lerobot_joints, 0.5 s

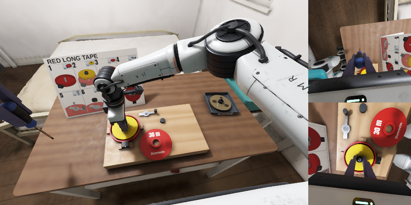R joints 95 -7 -115 74 -77 67 -15, 441 80 858, 1 0 -100, -100 -2 -1, 25. L joints 98 70 -81 113 99 -104 137, 396 336 1045, 0 0 -100, 100 5 0, 29. Torso joints 383. Base. Head -8 50. Camera 146 -11 1348, 64 -9 -77, -14 -99 0
{"right_j1.pos": 95.5, "right_j2.pos": -6.9, "right_j3.pos": -115.1, "right_j4.pos": 73.5, "right_j5.pos": -76.9, "right_j6.pos": 67.0, "right_j7.pos": -14.8, "right_grip.pos": 20, "left_j1.pos": 97.7, "left_j2.pos": 69.6, "left_j3.pos": -80.8, "left_j4.pos": 112.5, "left_j5.pos": 99.2, "left_j6.pos": -104.1, "left_j7.pos": 137.3, "left_grip.pos": 23, "t1.pos": 383.2, "forward.pos": 0.0, "left.pos": 0.0, "turn_left.pos": 0.0, "pan.pos": -8.0, "tilt.pos": 50.0}

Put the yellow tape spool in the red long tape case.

{"right_j1.pos": 95.0, "right_j2.pos": -7.0, "right_j3.pos": -115.1, "right_j4.pos": 72.8, "right_j5.pos": -76.7, "right_j6.pos": 67.2, "right_j7.pos": -15.3, "right_grip.pos": 0, "left_j1.pos": 97.8, "left_j2.pos": 69.6, "left_j3.pos": -80.7, "left_j4.pos": 112.6, "left_j5.pos": 99.2, "left_j6.pos": -104.2, "left_j7.pos": 137.4, "left_grip.pos": 16, "t1.pos": 383.2, "forward.pos": 0.0, "left.pos": 0.0, "turn_left.pos": 0.0, "pan.pos": -8.0, "tilt.pos": 50.0}
